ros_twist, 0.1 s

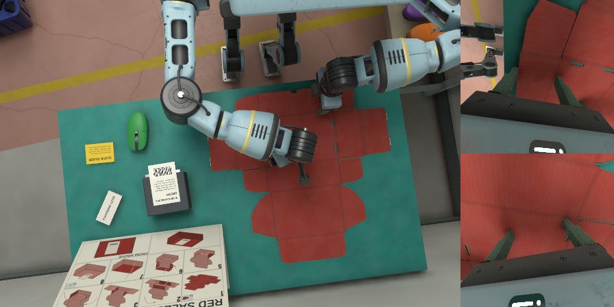R 559 -16 815, 2 1 -100, 36 -93 0, 99. L 406 103 824, 6 -1 -100, 100 -3 6, 74. Base. Camera 603 -208 1869, -6 2 -100, 13 99 1

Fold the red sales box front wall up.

right_twist: {linear: {x: 0.000, y: 0.000, z: 0.000}, angular: {x: 0.00, y: 0.00, z: 0.00}}
right_gripper: {position: 0.100}
left_twist: {linear: {x: 0.044, y: -0.002, z: 0.076}, angular: {x: 0.00, y: 0.00, z: 0.00}}
left_gripper: {position: 0.070}
cmd_vel: {linear: {x: 0.000, y: 0.000}, angular: {z: 0.00}}
